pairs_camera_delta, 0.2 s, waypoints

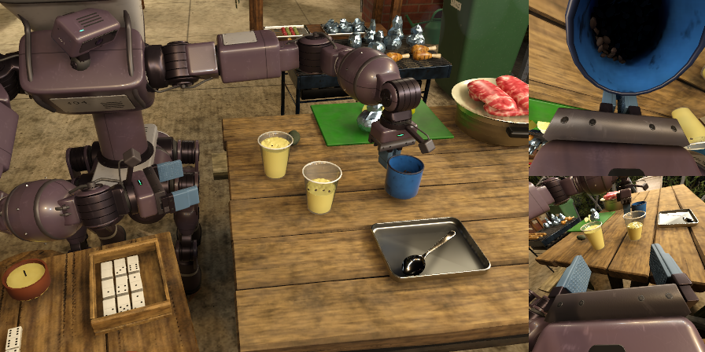R -164 12 961, 90 -26 35, 43 51 -74, 94. L 298 -37 1132, -1 81 58, -94 20 -29, 7. Camera 684, -1 -82 -57

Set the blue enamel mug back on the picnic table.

R: position x=+0 y=+0 z=+0 grip=+1 | L: position x=+1 y=+13 z=+10 rotation rx=-0.1 ry=-0.2 rz=-0.3 grip=-7
